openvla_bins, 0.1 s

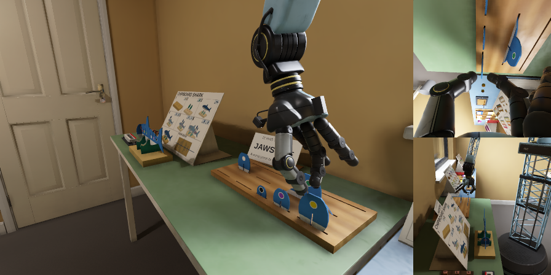R 200 84 406, 20 98 -4, 85 -16 51, 21, tips 0 -23 176, 30 125 157, 0 21 178, -30 123 159. Camera 298, -2 -97 -25

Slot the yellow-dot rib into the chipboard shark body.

128 134 129 128 130 129 26 128 132 128 128 128 128 128 125 128 128 128 128
